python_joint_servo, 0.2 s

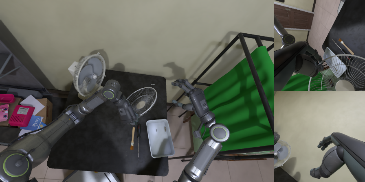R joints 60 1 68 80 -67 -37, 753 138 489, -1 79 -61, 31 59 75, 80, tips 18 7 148, 28 104 149, 7 105 150, -12 48 79, -26 47 71. L joints 27 26 118 73 -103 -97, 584 206 286, 63 -27 -73, 57 79 20, 0, tips 19 -51 146, 26 -69 148, 6 -64 148, -12 -51 66, -26 -50 60. Torso joints 773. Camera 347 78 1097, 38 27 -88, 75 -65 12
right.servo_j([1.051, 0.011, 1.183, 1.400, -1.162, -0.638])
right.gripper.move(0.080)
right.move_thumb(0.018, 0.007, 0.148)
right.move_index(0.028, 0.104, 0.149)
right.move_middle(0.007, 0.105, 0.150)
right.move_ring(-0.012, 0.048, 0.079)
right.move_little(-0.026, 0.047, 0.071)
left.servo_j([0.480, 0.453, 2.063, 1.281, -1.803, -1.696])
left.gripper.move(0.000)
left.move_thumb(0.019, -0.051, 0.146)
left.move_index(0.026, -0.069, 0.148)
left.move_middle(0.006, -0.064, 0.148)
left.move_ring(-0.012, -0.051, 0.066)
left.move_little(-0.026, -0.050, 0.060)
torso.move(0.773)

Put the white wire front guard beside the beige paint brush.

right.servo_j([0.961, 0.006, 1.054, 1.689, -1.226, -1.012])
right.move_index(0.028, 0.105, 0.149)
right.move_little(-0.025, 0.047, 0.071)
left.servo_j([0.498, 0.493, 2.079, 1.399, -1.743, -1.588])
left.move_thumb(0.015, -0.084, 0.128)
left.move_index(0.025, -0.052, 0.141)
left.move_middle(0.005, -0.046, 0.137)
left.move_ring(-0.012, -0.052, 0.066)
